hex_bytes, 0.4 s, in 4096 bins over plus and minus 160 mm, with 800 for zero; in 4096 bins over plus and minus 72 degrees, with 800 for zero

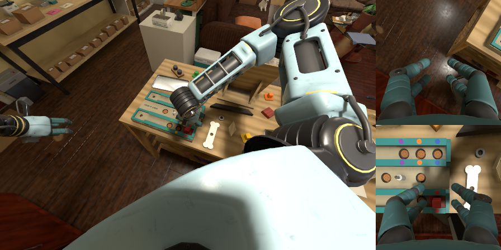R 16 494 305, 11 94 32, 94 1 -34, 48, tips 19 -32 131, 19 32 131, -19 35 131, -19 -32 131. L -494 439 226, -7 90 42, 99 0 17, 32, tips 19 24 131, 19 -23 131, -19 -24 131, -19 24 131. Base. Camera 604, 0 88 48, 100 0 0

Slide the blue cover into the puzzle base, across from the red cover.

C6F94D5E78008008009238008008008008008008008008008008008007FF8067FC800800800B66800800800800800800800800800800800800800800800
